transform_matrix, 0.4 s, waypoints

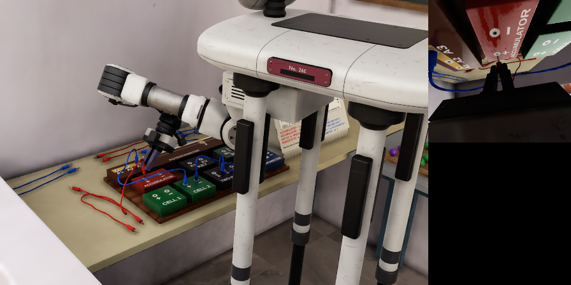R 634 -30 890, 3 67 -75, -100 6 1, 11. Base. Camera -440 1020 1676, 55 -72 -42, -79 -61 3
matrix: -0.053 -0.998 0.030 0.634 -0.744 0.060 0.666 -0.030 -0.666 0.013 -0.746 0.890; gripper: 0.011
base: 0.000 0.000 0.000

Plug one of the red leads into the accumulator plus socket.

matrix: -0.050 -0.998 0.033 0.634 -0.739 0.059 0.671 -0.030 -0.672 0.009 -0.741 0.881; gripper: 0.000
